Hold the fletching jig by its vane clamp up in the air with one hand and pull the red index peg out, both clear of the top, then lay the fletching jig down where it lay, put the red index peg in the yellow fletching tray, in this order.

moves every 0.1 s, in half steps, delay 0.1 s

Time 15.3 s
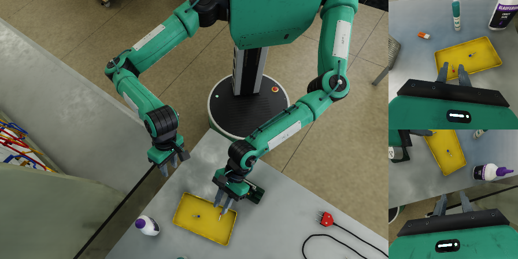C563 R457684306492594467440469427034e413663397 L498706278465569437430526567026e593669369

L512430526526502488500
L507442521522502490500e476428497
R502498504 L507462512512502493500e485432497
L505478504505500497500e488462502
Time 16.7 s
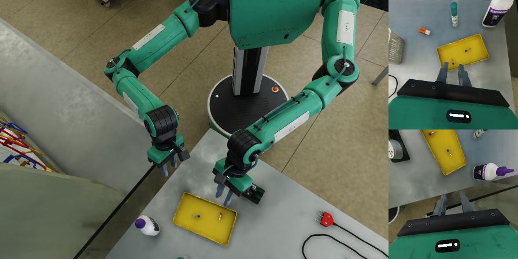C563 R457684306492594467440469427034e413663397 L501691282470582451433519572026e591652367

done
